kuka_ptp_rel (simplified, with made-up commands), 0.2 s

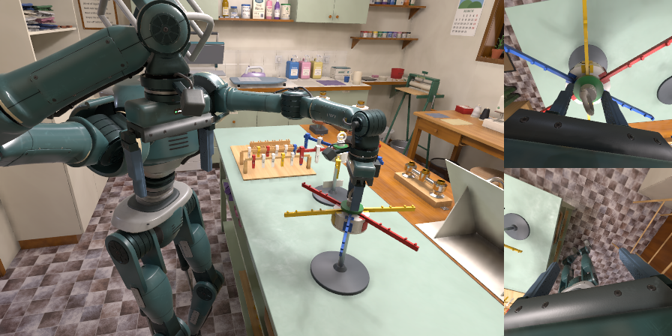R joints 148 70 -111 109 -59 115 -117, 331 -344 1290, -1 0 -100, -35 -94 0, 110. L joints 92 6 -86 50 -91 95 -121, 587 46 1094, 0 0 -100, -25 97 0, 52. Torso joints 485. Base. Camera 602 -693 1511, -34 83 -44, 92 39 3

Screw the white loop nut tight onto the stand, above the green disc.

L: PTP_REL {A1 -0.01, A2 0.00, A3 0.02, A4 0.04, A5 -0.02, A6 0.00, A7 6.71}
